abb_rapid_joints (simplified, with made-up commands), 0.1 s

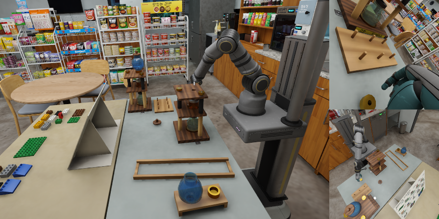R joints -7 32 -45 127 -33 -3 68, 378 -274 48, 0 0 -100, 46 -89 0, 29, tips 13 10 104, 13 68 106, 5 36 62. Torso joints 504. Base. Camera 602 885 615, -7 -89 -46, -99 11 -5
MoveAbsJ [-6.6,32.4,-45.0,126.8,-32.8,-3.3,68.4], v10, fine, tool0;
g_MoveTo 29.2;
Set_thumb [12.7,10.4,104.0];
Set_index [12.9,67.9,105.5];
Set_middle [4.8,36.5,62.0];
Set_torso [503.6];
Set_base [0.0,0.0,0.0];

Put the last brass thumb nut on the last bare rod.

MoveAbsJ [-6.8,36.0,-45.0,126.5,-31.4,-5.9,69.1], v150, fine, tool0;
g_MoveTo 26.6;
Set_thumb [12.7,14.4,104.5];
Set_index [12.9,64.4,105.0];
Set_middle [5.3,36.2,61.4];
Set_base [0.1,-0.2,0.0];
